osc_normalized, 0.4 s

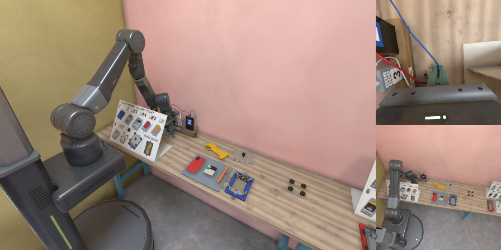R 562 -91 42, 1 -25 -97, -100 0 0, 5. Base. Camera -230 -712 711, 72 45 -52, 54 -84 2

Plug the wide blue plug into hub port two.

[-0.028, 0.289, 0.038, 0.000, 0.000, 0.000, 1.00, 0.000, 0.001, 0.001]
